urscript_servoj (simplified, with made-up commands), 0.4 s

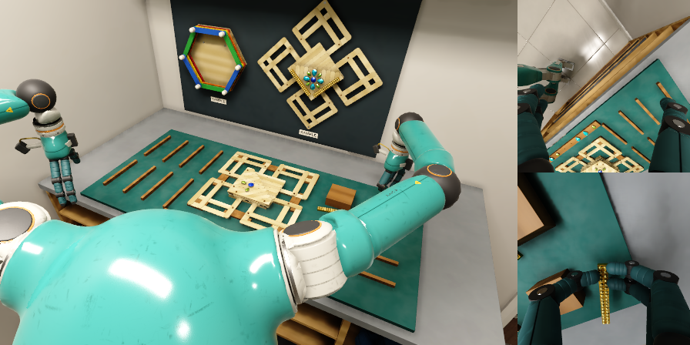R joints 85 83 -61 57 95 -86 41, 556 -565 854, 2 0 -100, 69 -72 1, 8, tips 0 -14 130, 12 11 131, -12 11 131. L joints 121 105 -82 124 -70 91 66, 392 338 981, 1 0 -100, 94 33 1, 126, tips 0 88 138, 12 -86 139, -12 -87 139. Torso joints 397. Base. Camera -246 -155 1507, 80 1 -60, 3 -100 2
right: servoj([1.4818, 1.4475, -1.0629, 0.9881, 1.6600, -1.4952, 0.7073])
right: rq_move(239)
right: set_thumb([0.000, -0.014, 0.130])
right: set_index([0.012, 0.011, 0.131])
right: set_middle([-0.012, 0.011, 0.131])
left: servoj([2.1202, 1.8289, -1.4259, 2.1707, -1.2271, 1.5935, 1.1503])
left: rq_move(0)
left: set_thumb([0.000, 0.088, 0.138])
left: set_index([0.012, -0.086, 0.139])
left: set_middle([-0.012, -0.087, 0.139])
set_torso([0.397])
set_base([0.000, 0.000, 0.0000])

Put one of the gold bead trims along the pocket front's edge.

right: servoj([1.4949, 1.5098, -1.0010, 1.2456, 1.6639, -1.5626, 0.2933])
right: rq_move(255)
right: set_thumb([0.000, -0.009, 0.128])
right: set_index([0.012, 0.008, 0.130])
right: set_middle([-0.012, 0.008, 0.129])
set_base([0.000, 0.000, -0.0004])
